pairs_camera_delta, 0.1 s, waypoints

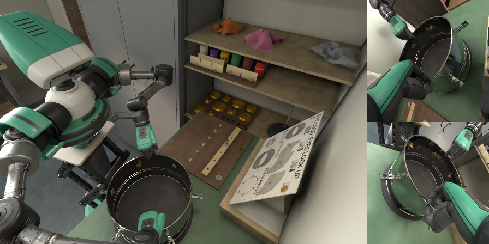R -96 357 635, 14 72 69, -16 -67 73, 0, tips 16 38 106, 19 52 109, 6 45 62, -10 43 56, -22 42 51. L -145 140 844, 17 70 69, -15 -67 72, 0, tips 15 -41 124, 16 -55 126, 6 -45 63, -10 -42 56, -22 -42 51. Base. Camera 833, 0 -73 -68

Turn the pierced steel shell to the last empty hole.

R: position x=-2 y=+4 z=+1 rotation rx=-0.3 ry=+0.2 rz=+0.6 grip=+3 thumb thumb_x=+0 thumb_y=-6 thumb_z=+1 index index_x=-1 index_y=+7 index_z=+0 middle middle_x=+0 middle_y=+0 middle_z=+0 ring ring_x=+0 ring_y=-1 ring_z=+0 little little_x=+1 little_y=+0 little_z=+0 | L: rotation rx=+0.2 ry=+0.2 rz=+0.1 grip=+1 thumb thumb_x=+0 thumb_y=+7 thumb_z=+0 index index_x=-1 index_y=-6 index_z=+0 middle middle_x=+0 middle_y=+0 middle_z=+1 ring ring_x=+0 ring_y=+1 ring_z=+1 little little_x=+1 little_y=+1 little_z=+1 | base forward=+0 left=+0 turn_left=+0.0
